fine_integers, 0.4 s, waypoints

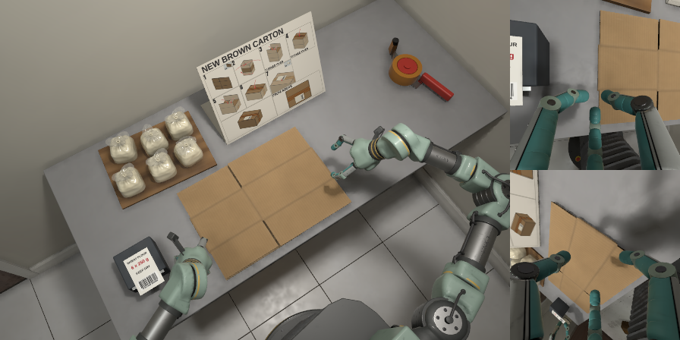R 495 -410 134, 41 23 -88, -90 25 -36, 80, tips 0 -49 147, 42 24 147, -42 24 147. L 560 95 119, 38 -24 -89, 34 -86 38, 22, tips 0 19 146, 16 -9 146, -16 -9 146. Base. Camera 273 124 1252, 31 -26 -92, -65 -76 0
49546,-40962,13398,-16750,20567,-1168,8048,0,-4854,14669,4167,2401,14668,-4166,2401,14669,56039,9509,11921,27086,5954,4660,2199,0,1917,14635,1640,-941,14615,-1640,-941,14615,0,0,0

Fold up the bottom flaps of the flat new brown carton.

49890,-39650,6843,-16749,20565,-1163,8072,0,-4835,14669,4141,2373,14666,-4140,2374,14666,56479,8536,5137,27114,5837,4629,2199,0,1967,14631,1665,-965,14627,-1664,-964,14627,0,0,0
